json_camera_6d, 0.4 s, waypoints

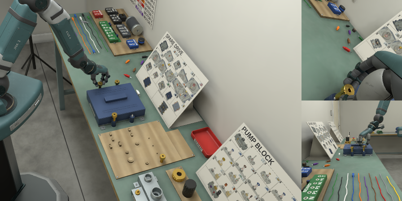R -251 -86 1594, -9 70 71, 74 -43 51, 18, tips 15 31 124, 23 63 126, 6 64 125. Base. Camera 1109, 12 -73 -67
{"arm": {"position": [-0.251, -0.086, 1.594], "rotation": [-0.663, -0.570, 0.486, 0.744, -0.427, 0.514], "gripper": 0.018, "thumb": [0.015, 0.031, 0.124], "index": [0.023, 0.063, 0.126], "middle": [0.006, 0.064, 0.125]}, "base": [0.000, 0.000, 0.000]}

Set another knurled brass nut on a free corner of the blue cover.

{"arm": {"position": [-0.252, -0.083, 1.596], "rotation": [-0.663, -0.570, 0.485, 0.744, -0.427, 0.514], "gripper": 0.015, "thumb": [0.015, 0.031, 0.124], "index": [0.024, 0.063, 0.126], "middle": [0.006, 0.064, 0.125]}, "base": [0.000, 0.000, 0.000]}
